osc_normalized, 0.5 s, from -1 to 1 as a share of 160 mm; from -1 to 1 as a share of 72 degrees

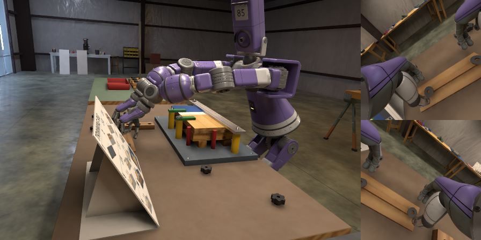R 736 -51 61, 2 0 -100, 100 -1 2, 44, tips 15 17 124, 23 76 125, 6 76 125, -10 40 66. L 729 112 60, 2 -1 -100, -100 1 -2, 44, tips 15 -17 125, 24 -76 126, 7 -76 125, -10 -40 66. Base. Camera 822 1147 450, -29 -91 -28, -96 29 6

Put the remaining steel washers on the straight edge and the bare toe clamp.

[-0.017, 0.012, -0.205, 0.000, 0.000, 0.000, 0.20, 0.006, 0.030, 0.000, 0.000, -0.013, 0.000, 0.000, -0.013, 0.000, 0.000, 0.000, 0.000, 0.001, -0.015, -0.233, 0.010, -0.002, 0.000, 0.16, -0.001, -0.014, 0.000, 0.000, 0.007, 0.000, 0.000, 0.016, 0.000, 0.000, 0.000, 0.000, 0.000, 0.000, 0.000]
